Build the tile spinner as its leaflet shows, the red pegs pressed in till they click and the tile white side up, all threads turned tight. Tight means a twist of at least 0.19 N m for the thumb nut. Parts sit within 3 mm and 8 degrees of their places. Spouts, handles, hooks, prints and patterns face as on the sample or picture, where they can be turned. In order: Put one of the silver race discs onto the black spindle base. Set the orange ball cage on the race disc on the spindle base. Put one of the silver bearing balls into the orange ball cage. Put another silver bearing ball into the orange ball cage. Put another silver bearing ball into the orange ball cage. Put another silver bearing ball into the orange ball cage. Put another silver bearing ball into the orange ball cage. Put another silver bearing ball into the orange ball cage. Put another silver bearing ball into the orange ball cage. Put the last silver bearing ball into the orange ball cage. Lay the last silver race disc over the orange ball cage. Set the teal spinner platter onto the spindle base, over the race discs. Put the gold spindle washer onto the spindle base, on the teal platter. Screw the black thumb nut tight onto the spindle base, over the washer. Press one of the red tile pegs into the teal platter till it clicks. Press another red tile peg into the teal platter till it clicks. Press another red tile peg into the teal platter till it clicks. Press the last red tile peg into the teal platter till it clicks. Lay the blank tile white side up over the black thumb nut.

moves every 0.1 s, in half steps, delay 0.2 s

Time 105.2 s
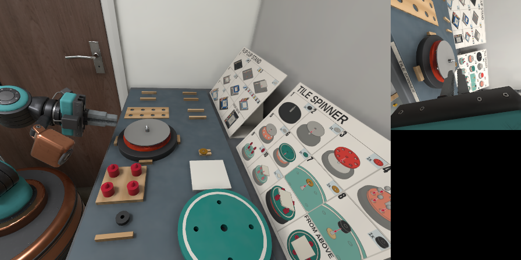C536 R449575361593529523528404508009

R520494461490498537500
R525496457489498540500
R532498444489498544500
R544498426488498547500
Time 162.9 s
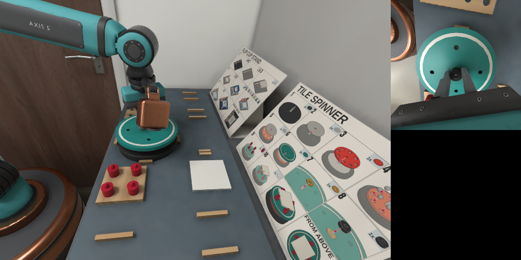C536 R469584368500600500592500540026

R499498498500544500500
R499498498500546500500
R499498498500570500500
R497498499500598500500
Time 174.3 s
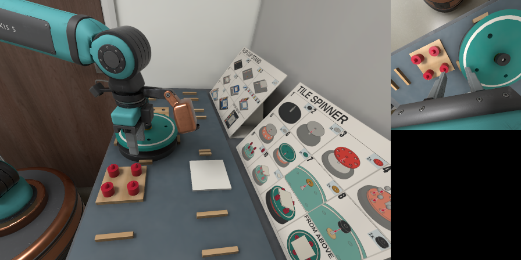C536 R469583337500600501496499600044

R497542477
R495542489500498500500
R497540497
R498530501
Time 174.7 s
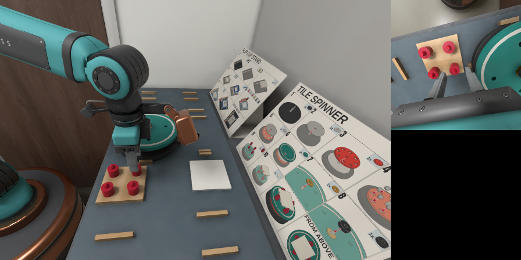C536 R469590332500600500486500599044

R498520501
hold
hold
hold
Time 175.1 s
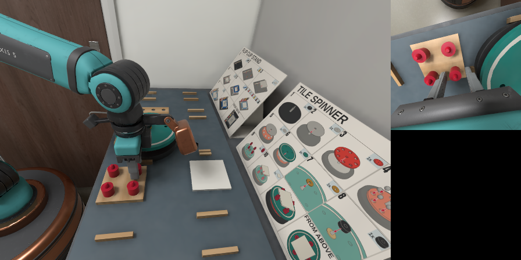C536 R469595332500600500486500599044

R498498501500500500460
R498498501500500500460
R498498501500500500468
hold
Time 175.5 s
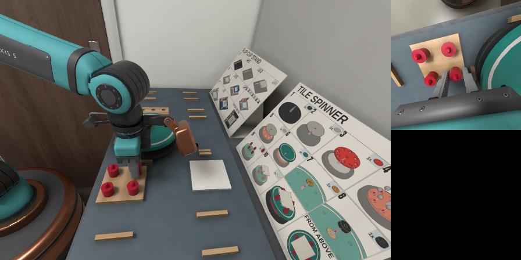C536 R469595332500600500486500599025

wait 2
R496496502
R496488502
R496476502
R498454501
R498434501
R497420508
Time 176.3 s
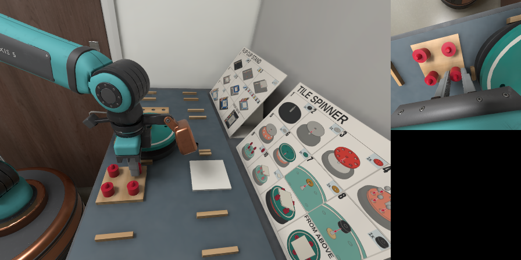C536 R469593332500600500486500599025

R496416517
R494424546
R491440580
R488460617
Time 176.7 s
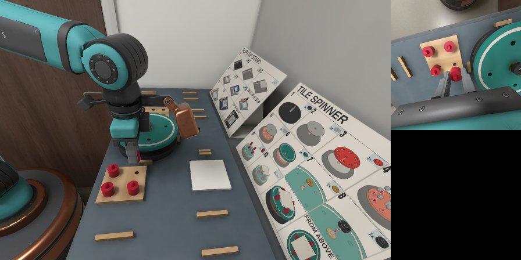C536 R469580334500600500486500599025

R486480639
R485492651
R486500652
R485506640
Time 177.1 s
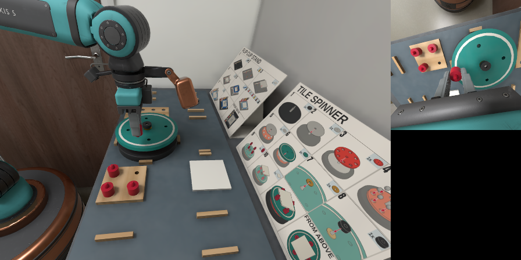C536 R467573354500600499486501599025

R487516619
R489524585
R493532553
R496528526
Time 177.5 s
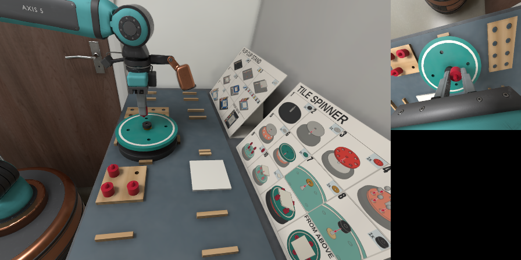C536 R465575377500600499486501599025

R498520510
R499508503
hold
hold
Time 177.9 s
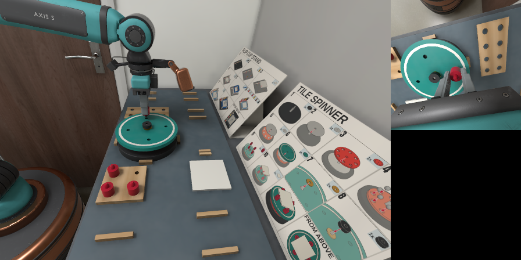C536 R465580382500600500486500599025

hold
R497500499
R498502496
R498506496
R499510498
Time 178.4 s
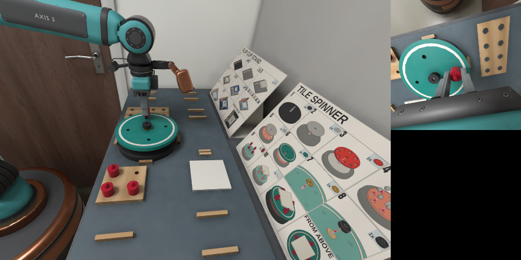C536 R465581382500600500486500599025

R498516501
R498520501
R498528501
R498534501
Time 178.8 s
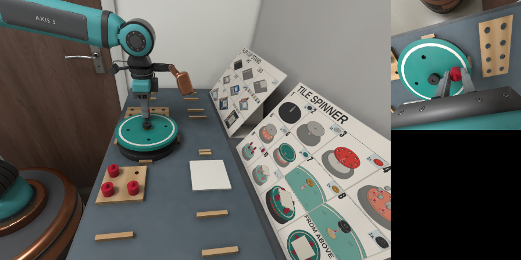C536 R465583382500600500486500599025

R498538501
R498534501
R500524500
R500514500500502500500
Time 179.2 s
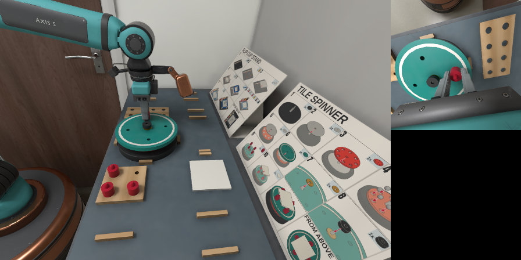C536 R465584382500600500486500599025

R500504500
R497496499
R497494499
hold
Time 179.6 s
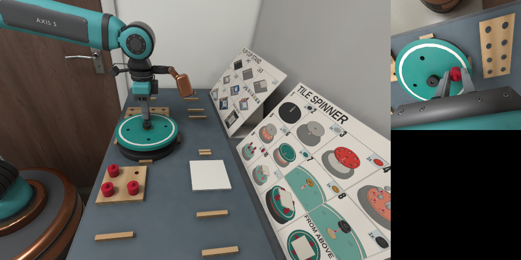C536 R465584382500600500487500599025

hold
hold
hold
hold
